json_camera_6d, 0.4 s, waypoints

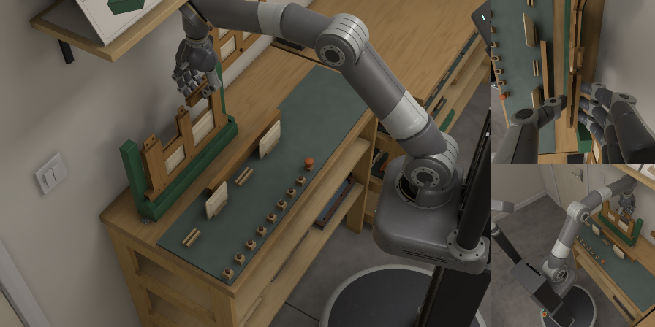R -133 -214 1821, -3 63 78, -83 -45 33, 14, tips 0 -20 176, 30 17 178, 0 17 178, -30 17 178. Base. Camera 1505, -5 -66 -75
{"arm": {"position": [-0.133, -0.214, 1.821], "rotation": [-0.557, 0.638, -0.532, -0.830, -0.450, 0.330], "gripper": 0.014, "thumb": [0.000, -0.020, 0.176], "index": [0.030, 0.017, 0.178], "middle": [0.000, 0.017, 0.178], "ring": [-0.030, 0.017, 0.178]}, "base": [0.000, 0.000, 0.000]}

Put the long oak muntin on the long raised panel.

{"arm": {"position": [-0.141, -0.212, 1.831], "rotation": [-0.556, 0.637, -0.534, -0.830, -0.453, 0.324], "gripper": 0.000, "thumb": [0.000, 0.002, 0.165], "index": [0.030, 0.006, 0.174], "middle": [0.000, 0.004, 0.174], "ring": [-0.030, 0.005, 0.174]}, "base": [0.000, 0.000, 0.000]}
